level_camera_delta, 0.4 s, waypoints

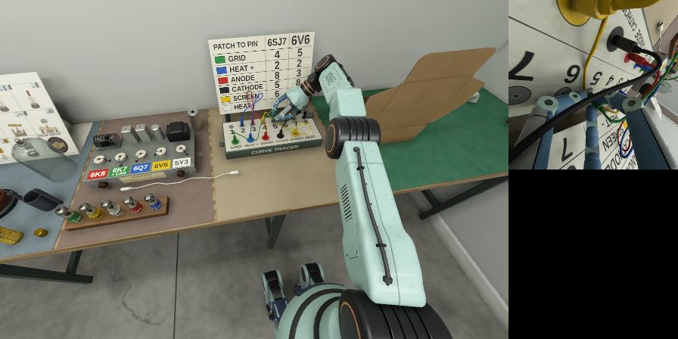R 92 549 641, -68 73 -12, -72 -69 -11, 14, tips 0 -19 147, 12 5 145, -12 4 145. Base. Head -10 56. Camera 621, 0 83 56, 100 0 0

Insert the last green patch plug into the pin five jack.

R497498499505500470508t500495500i503502500m496502499 B500500500
